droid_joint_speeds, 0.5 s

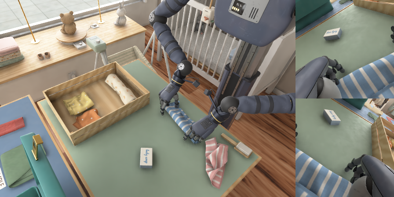R joints 17 38 -82 108 -15 -65 99, 332 -100 819, -1 15 -99, 99 -11 -3, 48, tips 15 4 124, 15 89 125, 6 44 74, -10 40 66, -22 39 60. L joints -9 24 -41 105 -5 -48 49, 349 73 817, -6 -20 -98, -99 12 3, 50, tips 15 -2 124, 15 -91 125, 6 -44 74, -10 -40 67, -22 -39 59. Torso joints 878. Base. Camera 872 328 1604, -46 -51 -72, -76 65 3

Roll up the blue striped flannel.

[-0.03, 0.00, 0.00, 0.01, -0.06, 0.00, 0.03, 0.50, 0.000, 0.000, 0.000, 0.000, 0.000, 0.000, 0.000, 0.000, 0.000, 0.000, 0.000, 0.000, 0.000, 0.000, 0.000, -0.06, 0.00, 0.01, 0.02, -0.07, 0.04, 0.03, 0.47, 0.000, 0.000, 0.000, 0.000, 0.000, 0.000, 0.000, 0.000, 0.000, 0.000, 0.000, 0.000, 0.000, 0.000, 0.000, 0.000, 0.000, 0.000, 0.000]
